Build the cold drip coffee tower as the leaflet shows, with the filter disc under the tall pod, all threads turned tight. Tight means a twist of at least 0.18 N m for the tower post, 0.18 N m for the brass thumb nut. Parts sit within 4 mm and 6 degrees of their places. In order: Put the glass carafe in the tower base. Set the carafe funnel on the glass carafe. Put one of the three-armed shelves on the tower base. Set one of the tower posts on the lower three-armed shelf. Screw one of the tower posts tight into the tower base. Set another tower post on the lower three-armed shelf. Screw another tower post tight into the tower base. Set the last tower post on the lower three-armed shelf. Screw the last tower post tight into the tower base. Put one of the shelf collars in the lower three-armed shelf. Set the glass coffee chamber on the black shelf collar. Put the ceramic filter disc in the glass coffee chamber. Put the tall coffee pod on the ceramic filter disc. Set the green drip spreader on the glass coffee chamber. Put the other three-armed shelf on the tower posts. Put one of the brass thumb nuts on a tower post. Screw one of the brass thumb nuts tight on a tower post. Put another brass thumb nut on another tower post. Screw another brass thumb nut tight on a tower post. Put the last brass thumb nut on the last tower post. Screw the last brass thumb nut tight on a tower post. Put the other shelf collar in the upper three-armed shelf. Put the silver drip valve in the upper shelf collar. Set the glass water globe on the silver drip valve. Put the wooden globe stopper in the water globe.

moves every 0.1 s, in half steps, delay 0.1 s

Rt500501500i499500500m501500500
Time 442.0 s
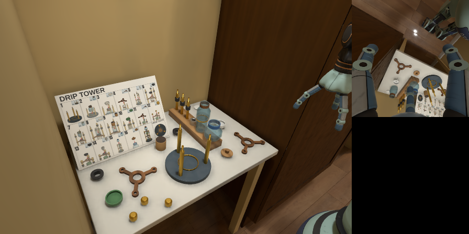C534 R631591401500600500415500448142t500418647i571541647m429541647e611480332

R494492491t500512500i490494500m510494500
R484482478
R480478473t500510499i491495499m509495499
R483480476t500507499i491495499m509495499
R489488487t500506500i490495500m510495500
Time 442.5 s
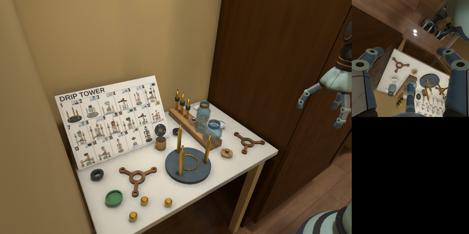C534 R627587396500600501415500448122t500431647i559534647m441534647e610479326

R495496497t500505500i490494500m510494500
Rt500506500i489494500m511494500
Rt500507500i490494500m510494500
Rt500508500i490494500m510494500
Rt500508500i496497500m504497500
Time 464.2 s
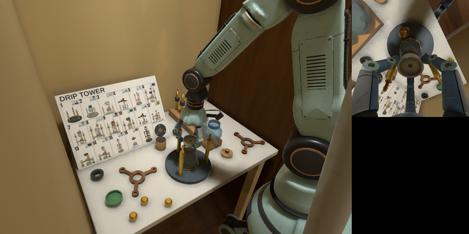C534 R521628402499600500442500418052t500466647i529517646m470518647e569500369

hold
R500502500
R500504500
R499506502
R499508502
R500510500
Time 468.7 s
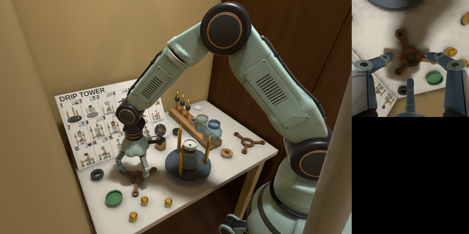C534 R471650385500600500467500406081t500452647i541524646m458524647e529524373

hold
hold
R502500501
hold
hold
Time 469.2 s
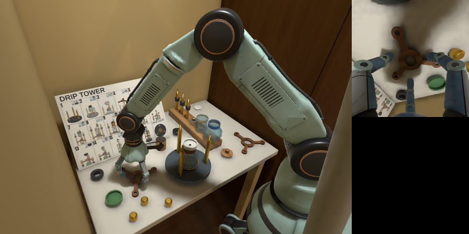C534 R471654385499600500467500406081t500452647i541524646m458524647e527526374

hold
R500516500t500505500i496497500m504497500
R500530500
R500530500t500505500i496497500m504497500
R500522500t500505500i496498500m505498500
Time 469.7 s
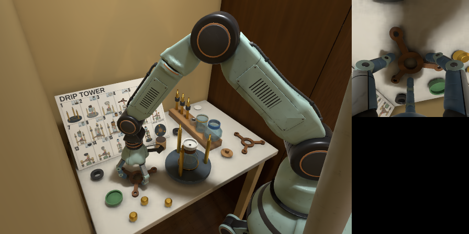C534 R471658385499600500467500406073t500456647i538522646m461522647e526528374

Rt500505500i496498500m505498500
Rt500505500i496498500m505498500
R500504500t500506500i496498500m504497500
Rt500506500i496498500m504497500
Rt500506500m504497500
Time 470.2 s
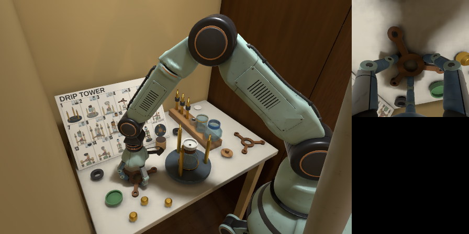C534 R471660385499600500467500406061t500463647i534520646m466520647e525529374

Rt500503500i496498501m504497500
Rt500505499i496497500m505497499
Rt500510496i488493496m512493496
Rt500516494i481489493m519489493
Rt500516495i480488493m520488493
R502498501t500515495
R508470503i481489494
R515438506500502500500m519489493
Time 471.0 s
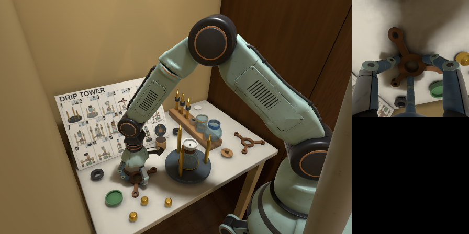C534 R471660385499600500467500406055t500467646i532519646m469518646e525529375

R534412514500508500500
R551400524500514500500
R564396531500518500500
R571404531498522499500
R579410534500526497500
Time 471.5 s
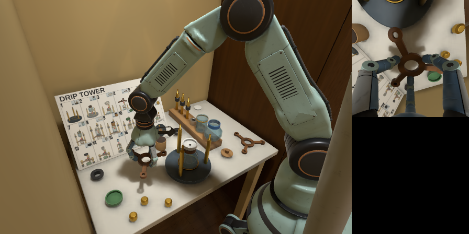C534 R482637390498600500458499409055t500467646i532519646m469518646e542513373

R586416537500528497500
R595428536500532497500
R602442533500536497500
R604460530501534498500
R596478524501528498500
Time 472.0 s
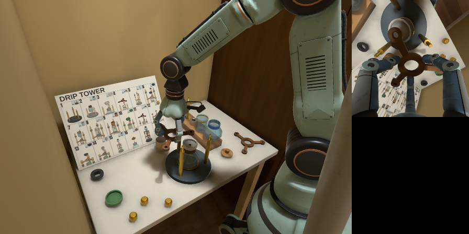C534 R506616399498600500434499425055t500467646i532519646m469518646e568500367

R566504515500518497500i480490493
R531524508500508497500
R509522504
hold
hold
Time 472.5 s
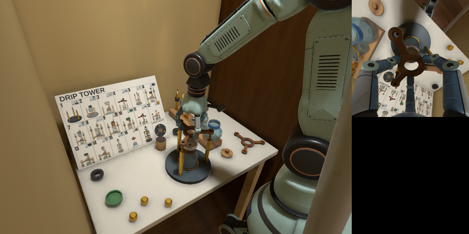C534 R521616403499600500424499435055t500467646i532519646m468518646e575498364

hold
hold
R498500499500502500500
R501502498
R501504498500502500500
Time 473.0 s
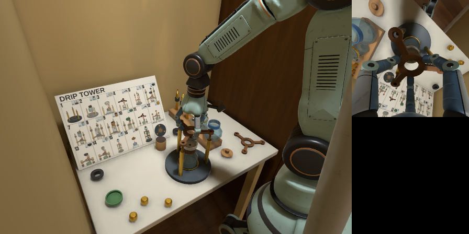C534 R521617403499600500424500435055t500467646i532519646m468518646e575498364

R500508500500502500500
R500510500
R500510500
R500510500
R500510500
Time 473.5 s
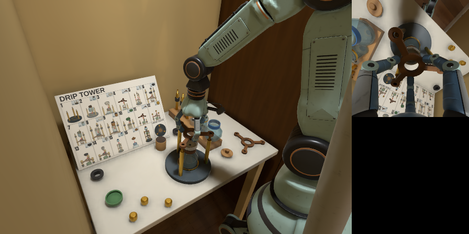C534 R521619403499600500423500436055t500467646i532519646m468518646e574498365

R500510500
R500510500
R500510500
R500510500i480489493m520490493
R500510500
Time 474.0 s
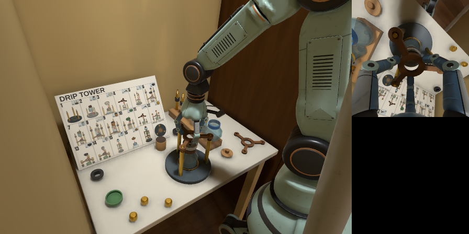C534 R521622403499600500423500436055t500467646i532519646m468518646e572499366

R500510500
R500510500
R500510500
R500508500
R500504500
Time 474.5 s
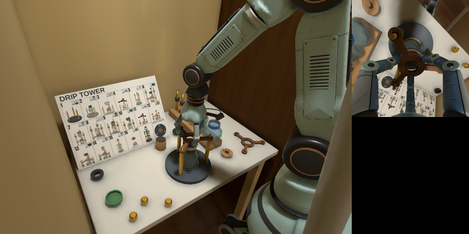C534 R521625403499600500423500436055t500467646i532519646m469519646e571499368

hold
hold
R500500500
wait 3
Rt500509498i487494497m512494497
R500502500t500501500i498499500m502499500
R500504500t500498500i501501500m499501500
Rt500496500i503502500m497502500
Rt500491500i507504500m494504500
Rt500489500i509505500m491505500
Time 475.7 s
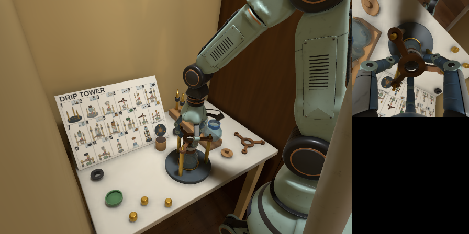C534 R521625403499600500423500436062t500464646i535520646m466520646e570499368

Rt500492500i504502500m495502500
hold
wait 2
R500496500
R500490500
R500484500
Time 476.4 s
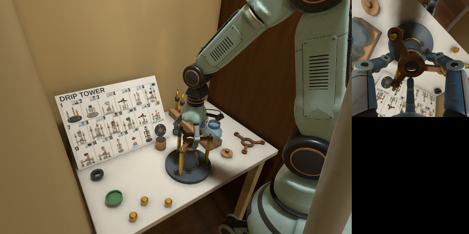C534 R521625403499600500423500436076t500454646i540523646m460523646e570499368

R500478500
R500478500
R500488500
R500496500
hold
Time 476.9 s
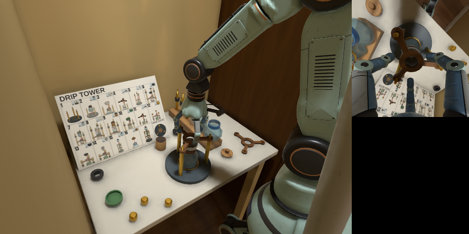C534 R521620403499600500423500436076t500454646i540523646m460523646e573498366

hold
R501480523500494500500t500509500i492495500m508495500
R501462550500488500500t500512500i490494500m510494500
R501464582500480500500t500511500i490494500m510494500
R501474609500472500500t500504499i495497499m505497499
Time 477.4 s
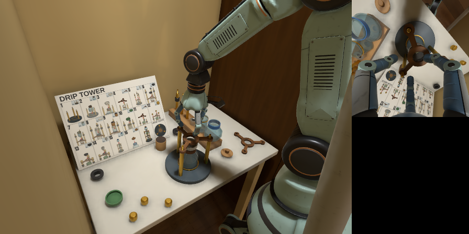C534 R521615410499600500427499431059t500463647i533519646m467519647e574498366

R502482624500470500500t500502500i497498500m503498500
R504488626501470498500t500505499i494497499m506496499
R504494626503470500500t500501501i499500501m501500501
R503500623503470500500t500505499i494496498m507496498
R504506626503468500500t500498501i502501501m498501501
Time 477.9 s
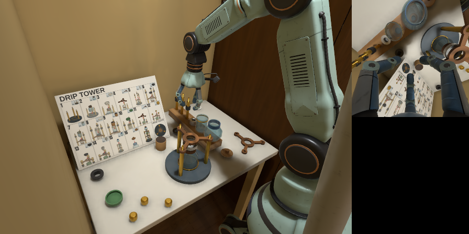C534 R522611444499600499450499414047t500468646i527516646m473516646e566504380

R504512626503470500500
R503518620502472501500m496502501
R501524604502474501500t500499500
R500532569503482500500
R499534532503492500500
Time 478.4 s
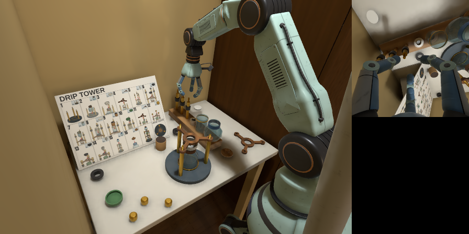C534 R523615475499600499474499403050t500467647i528516647m472516647e560518402

R499522509
hold
hold
hold
hold
R500524500t500505500i495497500m505498500
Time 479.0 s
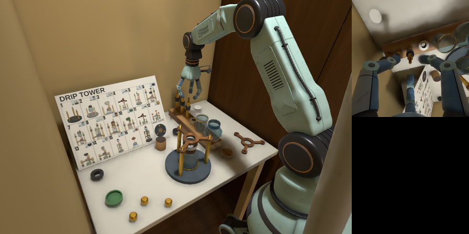C534 R523619477499600500476500403050t500467647i529516647m471516647e558521406

R500548500
R500566500t500505500i495497500m504498500
R500572500t500505500i495497500m504497500
R500556500t500505500i495497500m504497500
R500536500t500505500i495497500m504497500
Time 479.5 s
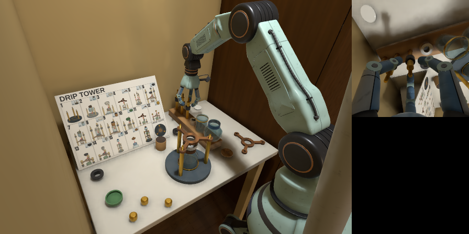C534 R523632477499600500476500403038t500473647i523513647m476514647e556526410

R501518498t500505500i495497500m505497500
Rt500505500i495497500m505498500
Rt500505500i495497500m505498500
Rt500505500i495497500m505497500
Rt500503499i496498498m504497498
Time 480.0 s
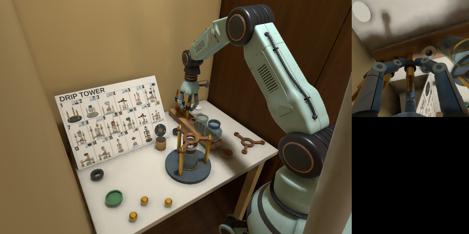C534 R523637477499600500476500403023t500481647i516509647m482510647e555528411

Rt500508496i489494493m511493494
Rt500514492i482490488m518490489
Rt500515492i481489488m519489488
R500494500
R500468500m518490489
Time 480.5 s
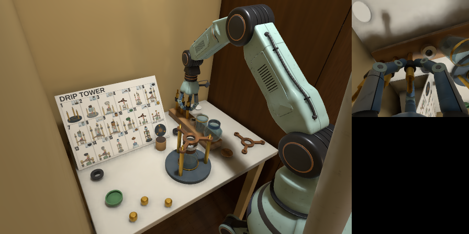C534 R523637477499600500476500403019t500482646i515508646m484509646e555528411

R500440497500498500500
R499420477500492500500
R497414453500482500500
R495422428500470500500
R493432407498462499500
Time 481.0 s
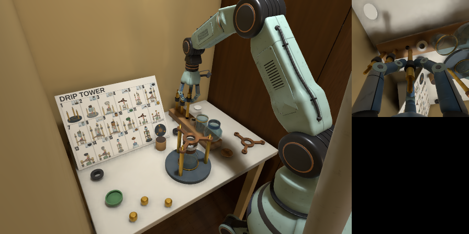C534 R522621472499600501483501402019t500482646i515508646m484509646e559519403

R493440397498458499500
R494446395498458499500
R494450392498456499500
R493452389498456499500
R493456389497456500500
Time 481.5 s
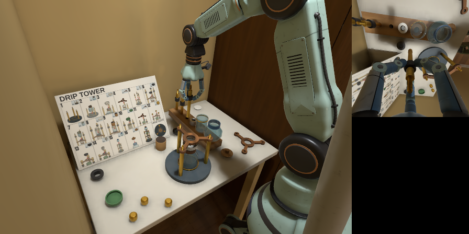C534 R521605444499600501522501402019t500482646i515508646m484509646e566504380

R492458388497456500500
R488462386498454499500
R485466386498456499500
R483472387497456500500
R478476386497456500500
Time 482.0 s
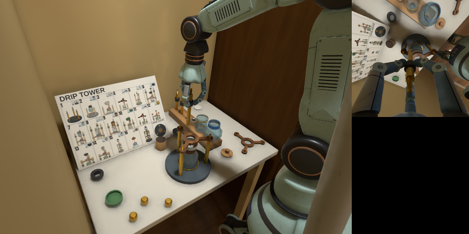C534 R518594413499600501559501419019t500482646i515508646m484509646e579497361

R476482392498458499500
R480492404498464499500
R485510438497476500500
R493524473497488500500
R497518490
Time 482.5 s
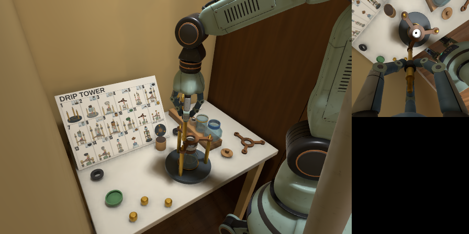C534 R513592387499600501583501445019t500482646i515508646m484509646e588495358

R500506497497498500500
hold
hold
hold
R498502499
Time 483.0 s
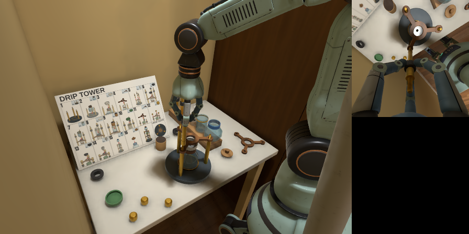C534 R513593386499600500584500446019t500482646i515508646m484509646e587495358

R498504499
R498506499
R500508500
R500510500
R500510500
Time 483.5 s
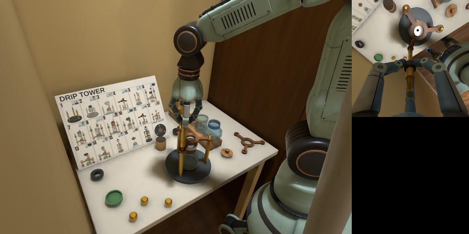C534 R513595386499600500584500446019t500482646i515508646m484509646e587496358

R500510500
R500510500
R500510500
R500510500
R500508500
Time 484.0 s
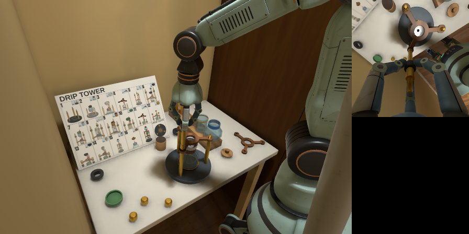C534 R513598386499600500584500446019t500482646i515508646m484509646e585496359

hold
R500500500
hold
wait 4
R500500497500548500500i482490490m517489490
R500500497500594500500i483491491m516490491
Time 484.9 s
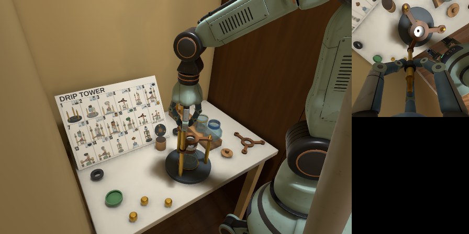C534 R513598386499600500581500441019t500482646i515508646m484509646e585496359

R501500498498608499500
R501500498498608499500t500513494
R500500497500612500500i483492491m515490492
R500500497500610500500i484492491
R501500498500608500500m515491492
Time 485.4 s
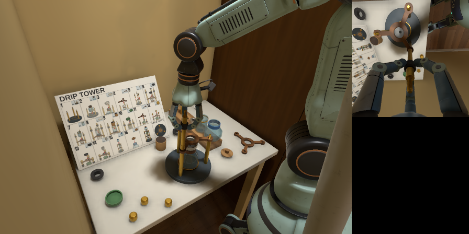C534 R513598386499600500492500400020t500482646i515508646m484509646e585496359

R500500497500612500500t500513494
R500500497498610499500
R500500497498610499500
R500500497500610500500
R500500497500610500500
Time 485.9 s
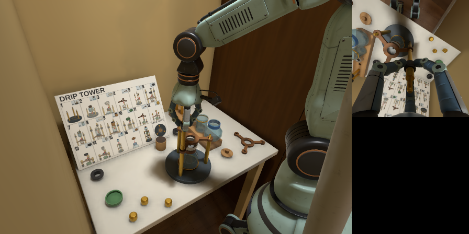C534 R513598386499600500409499458020t500482646i514508646m484509646e585496359

R500500497500608500500
R500500497498610499500
R500500497498610499500
R500500500500610500500i486491492
R500500500500612500500
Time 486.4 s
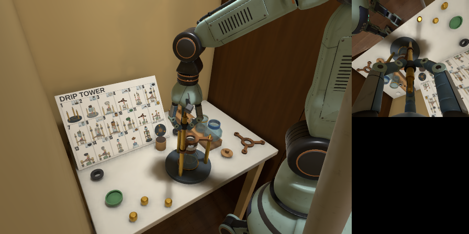C534 R512598386500600500418500557020t500483646i514509646m483510646e585496359

R498500499500612500500
R498500499500612500500
R501500498500610500500
R501500498500610500500
R500500500500610500500
